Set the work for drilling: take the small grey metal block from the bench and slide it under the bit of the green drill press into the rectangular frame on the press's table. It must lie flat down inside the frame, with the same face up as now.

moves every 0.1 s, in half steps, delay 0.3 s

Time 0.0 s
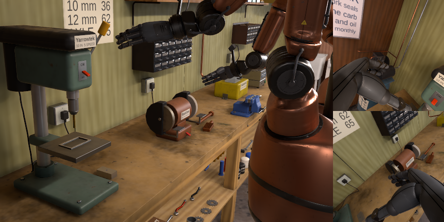C517 R544572611408537487497528596081t513490603i518589604m503590605r489590602e618483579 L477522499435540565571502570081t513510603i518411604m503411605r489410602e578461456

hold
R500502500 L500502500
R500508500e500508500 L500508500e500508500
R500516500e502516499 L500516500e502518499
R502524499e502526499 L500524500e503526501
R502530499e502532499 L502530499e503534501
R500538500e500540500 L502538499e500540500
R500546500e496546502 L500546500e496542500
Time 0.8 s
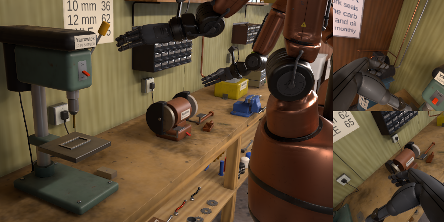C517 R544574611408537487497528596081t513490603i518589604m503590605r489590602e618485579 L477525499435540565571502570081t513510603i518411604m503411605r489410602e578463456

R500552500e494550505 L500552500e489542501
R500548500e497546504 L500548500e493542499
R500542500e498542501 L500544500e497542499
R502540499e500540500 L501540497e500542500
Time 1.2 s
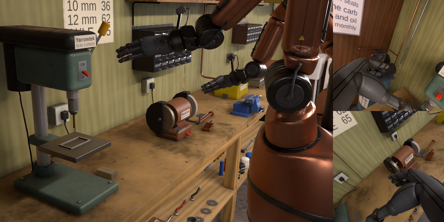C517 R544583611408537487497528596081t513490603i518589604m503590605r489590602e618493580 L477533499435540565571502570081t513510603i518411604m503411605r489410602e578471456

R502540499e500542500 L501540497e500540500
R500538500e502540499 L500538500e503540501
R500540500e500540500 L500540500e500542500
R500538500e502540499 L500538500e502540499
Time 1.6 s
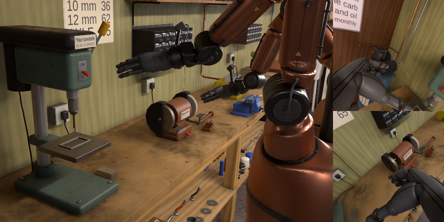C517 R544593611408537487497528596081t513490603i518589604m503590605r489590602e617503580 L477543499435540565571502570081t513510603i518411604m503411605r489410602e576480456

R499540498e500540500 L500540500e500540500
R500540500e500540500 L500540500e500542500
R500542500e500542500 L500542500e500542500
R500540500e500542500 L500540500e502542499
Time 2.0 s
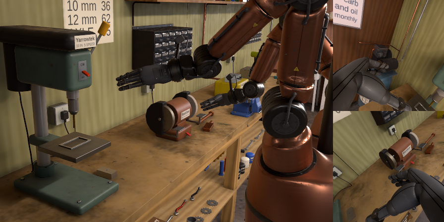C517 R544602611408537487497528596081t513490603i518589604m503590605r489590602e618512580 L477552499435540565571502570081t513510603i518411604m503411605r489410602e577489456

R500542500e500542500 L502542499e500542500
R502540499e500540500 L502540499e500542500
R502538499e502540499 L500538500e503540501
R500540500e500540500 L500540500e500540500
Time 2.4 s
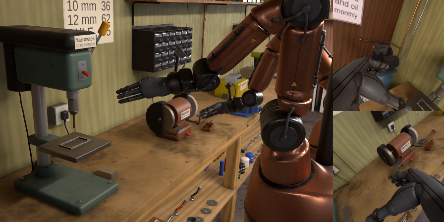C517 R544611611408537487497528596081t513490603i518589604m503590605r489590602e618521580 L477561499435540565571502570081t513510603i518411604m503411605r489410602e576498456

R500540500e500540500 L500540500e500540500
R500540500e500540500 L500540500e500540500
R500540500e500540500 L499540498e500540500
R500540500e500540500 L502540499e500540500
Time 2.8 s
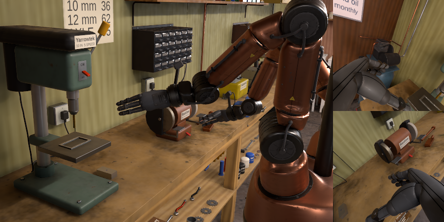C517 R544620611408537487497528596081t513490603i518589604m503590605r489590602e618530580 L477570499435540565571502570081t513510603i518411604m503411605r489410602e577507456

R500538500e500540500 L502538499e502540499
R500538500e502538499 L500536500e502540499
R502538499e502538499 L500538500e500540500
R502540499e500540500 L500540500e498540501
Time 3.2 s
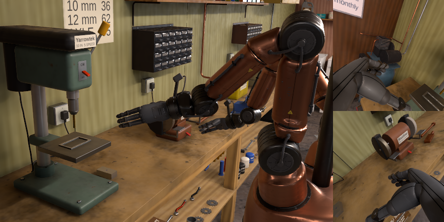C517 R544629611408537487497528596081t513490603i518589604m503590605r489590602e617539580 L477579499435540565571502570081t513510603i518411604m503411605r489410602e576516456

R500540500e500540500 L500540500e500540500
R500540500e500540500 L500540500e500540500
R500536500e501538497 L500538500e503540501
R500530500e505534496 L502532499e509542500
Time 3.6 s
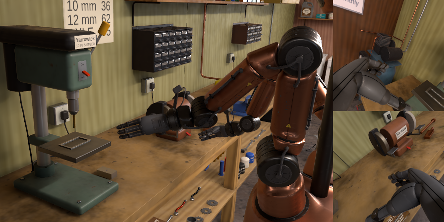C517 R544638611408537487497528596081t513490603i518589604m503590605r489590602e618547580 L477587499435540565571502570081t513510603i518411604m503411605r489410602e577524456

R500522500e506526495 L502522499e513536498
R501514497e503516496 L500512500e506522499
L500506500
R500502500 L500502500
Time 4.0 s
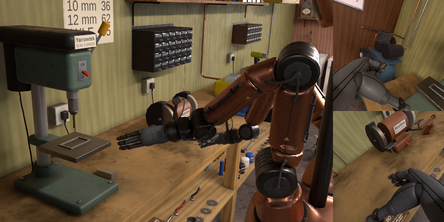C517 R544646611408537487497528596081t513490603i518589604m503590605r489590602e618555580 L477596499435540565571502570081t513510603i518411604m503411605r489410602e577533456

hold
hold
hold
L499518521496500497500t500496501i500505501m500505500r500505500
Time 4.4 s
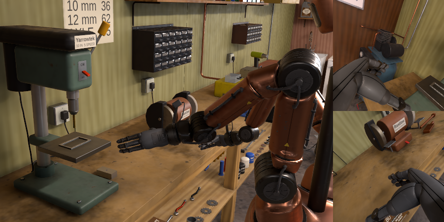C517 R544647611408537487497528596081t513490603i518589604m503590605r489590602e619557579 L477597499435540565571502570081t513510603i518411604m503411605r489410602e578536456

L498536543491500495500
L494550561488502493500t500496501i500506501m500505500r500505500
L494556570488502493500t500495500i500504500m500505500r500505500
L493562579485502492500t500490502i500504501m500502500
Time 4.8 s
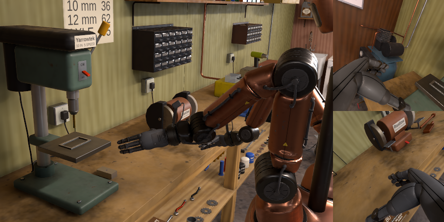C517 R544647611408537487497528596081t513490603i518589604m503590605r489590602e618557579 L477600502436542564571502570081t513509604i518414605m503413605r489412602e576536457

L492566586484502490500t500497500i500501500m500503500
L492568590484502490500t500489501i500506501m500504500
L492568590484502490500t500503499i500499499m500501500
L492566590482502491500t500493500i500504500m500503500
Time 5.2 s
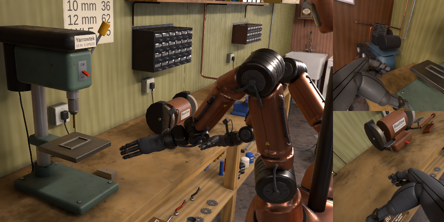C517 R544647611408537487497528596081t513490603i518589604m503590605r489590602e618557579 L476613517440552560572505569070t513501605i518419606m503418605r490418602e557538462

L492564590482502491500t500506499i500497499m500499500
L490562591484502490500
L489560592485502492500
L488558595485502492500
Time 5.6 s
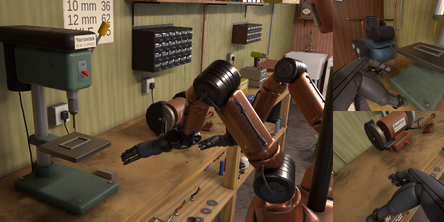C517 R544647611408537487497528596081t513490603i518589604m503590605r489590602e618557579 L474628537445564553574508567064t513497605i518422606m503420605r490418602e533548474

L487554597484502490500t500501500e461570581
L483544599484502490500e472570580
L478534602484502490500e483568581
L463526600485502492500
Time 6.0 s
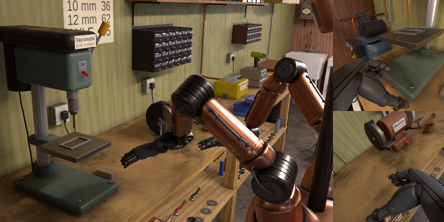C517 R544647611408537487497528596081t513490603i518589604m503590605r489590602e618557579 L471641557450574545575510565070t513502605i518419605m503419605r490418602e520561492

L451526592485502492500
L443536576485502492500
L441546557488502493500
L446548539494502496500
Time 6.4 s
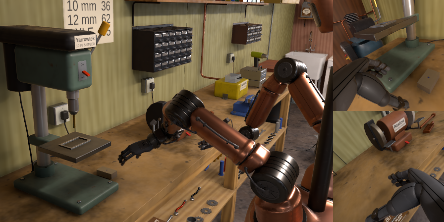C517 R544647611408537487497528596081t513490603i518589604m503590605r489590602e618557579 L465649578457583536576513563071t513503605i518419605m503419605r490418602e516577510

L455542526497500499500
L466532516
L476524509
hold
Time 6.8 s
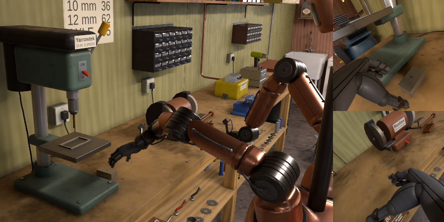C517 R544647611408537487497528596081t513490603i518589604m503590605r489590602e618557579 L453660590461588529578514561071t513503605i518419605m503419605r490418602e517594524

L496502500
hold
hold
L489504501t500495500i500506500m500505500r500505500
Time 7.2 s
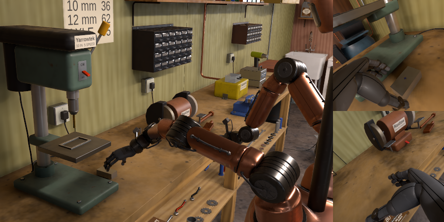C517 R544647611408537487497528596081t513490603i518589604m503590605r489590602e618557579 L449664591461588529578514562071t513503605i518419605m503419605r490418602e518603528

L477512502500498500500
L477524502i500506500m500505500r500505500
L484530503t500496500i500506500m500505500r500505500
L492530502t500496500i500506500m500505500r500505500
L496526502t500496500i500506500m500505500r500505500
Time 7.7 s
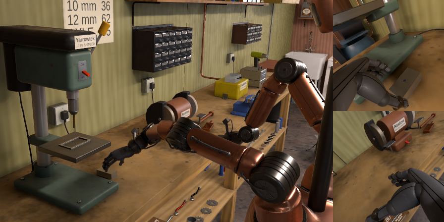C517 R544647611408537487497528596081t513490603i518589604m503590605r489590602e618557579 L446665591461588529577514562064t513499605i518424605m503423605r490422602e518606529

L498520501t500496500i500505500m500505500r500505500
L500514500t500496500i500505500m500505500r500505500
Lt500496500i500505500m500505500r500505500
Lt500496500i500505500m500505500r500505500
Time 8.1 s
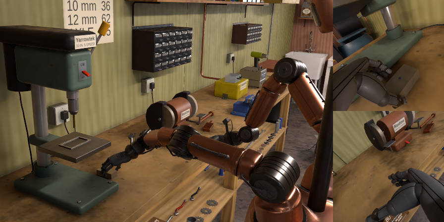C517 R544647611408537487497528596081t513490603i518589604m503590605r489590602e618557579 L444672592461588529577514562053t513495605i518430605m504428605r490428602e520613531

Lt500496500i500499500m500505500r500505500
Lt500501500i500499500m500505500r500505500
Lm500505500r500505500
Lm500505500r500505500
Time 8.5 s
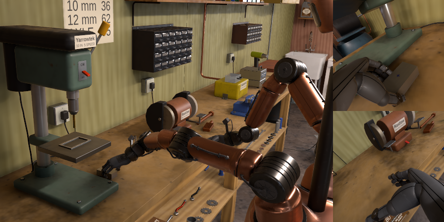C517 R544647611408537487497528596081t513490603i518589604m503590605r489590602e618557579 L444674592461587529577514562045t513492605i518435605m504434605r490433602e520614531

Lm500505500r500505500
Lm500505500r500505500
Lt500493500i500503500m500501500r500502500
Lt501481498i500509499m500503498
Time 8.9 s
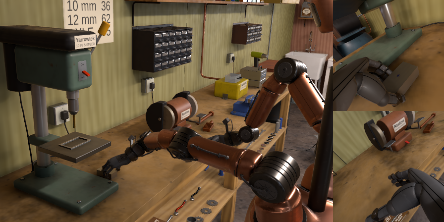C517 R544647611408537487497528596081t513490603i518589604m503590605r489590602e618557579 L444674592461587529577514562043t513492605i518434605m504440605r490439602e520614531

L502500499t502471494i500515497m500506497
L506496495500508500500t502471494i500515497m500509497
L514492491500516500500t502471493i499518496m500513496r500503500
L524490484501526502500i499519496m500514496
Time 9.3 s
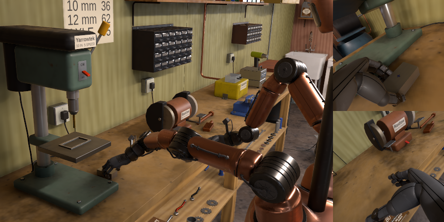C517 R544647611408537487497528596081t513490603i518589604m503590605r489590602e618557579 L444674592461587529577514562039t513490605i518435605m504441606r490443602e520614531

L531492481500532500500r500503500
L534494479500534500500t502471492
L534498479500536500500r500504499
L533500480500534500500
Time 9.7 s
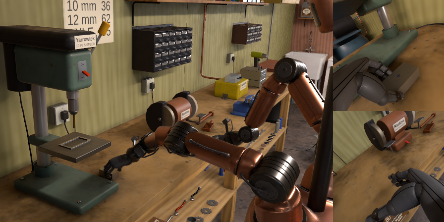C517 R544648611408537487497528596081t513490603i518589604m503590605r489590602e618557579 L447673591464587533584514553036t513488605i517437605m503441605r490444602e515605525

L532502483501530497500
L524504486501524497500e488482466
L515504490500518500500e490494474
L509502496
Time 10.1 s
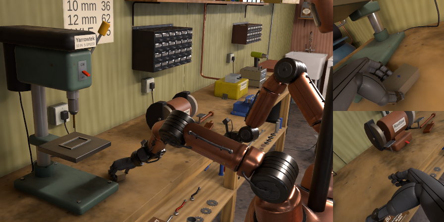C517 R544647611408537487497528596081t513490603i518589604m503590605r489590602e618557579 L454673587473587541594515530036t513489605i517437605m503442606r489446602e511594515

hold
hold
hold
L500500500t501477495i500513497m501509497r500502499
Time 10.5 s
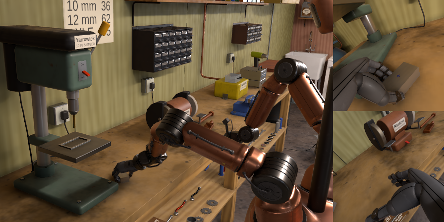C517 R544647611408537487497528596081t513490603i518589604m503590605r489590602e619558579 L458674585480587544598514517036t513489605i517437605m503442606r489446602e509591509

Lt500492499i500504499m500503499r500501500
L500500500t500501500i500499500m500499500r500499500
Lt500503500i500497500m500497500r500496500
Lt500504500i500495500m500495500r500495500
Lt500510499i500486499m500482499r500480500
Lt500507500i500490500m500485500
Lt500503500i500494500m500490500
